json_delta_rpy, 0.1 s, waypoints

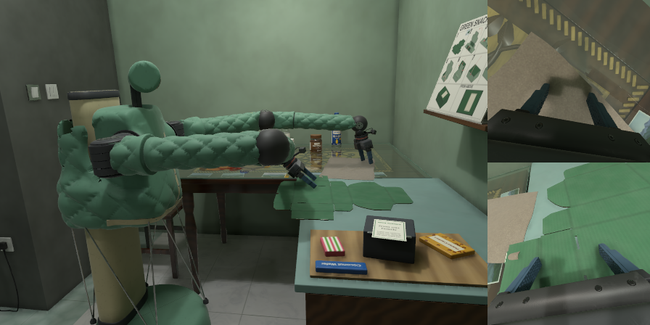R 744 247 18, 75 0 -66, 0 -100 0, 110. L 1026 642 21, 23 9 -97, 38 -93 0, 72. Base. Camera 754 -1243 463, -21 95 -23, 98 20 -6

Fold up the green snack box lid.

{"right": {"position": {"x": -0.3, "y": -1.6, "z": -7.9}, "rotation": {"roll": 0.3, "pitch": 1.0, "yaw": 0.4}}, "left": {"position": {"x": -1.0, "y": 0.2, "z": -7.8}, "rotation": {"roll": 0.2, "pitch": -0.1, "yaw": -0.1}}, "base": {"forward": -0.3, "left": 0.2, "turn_left": 0.0}}
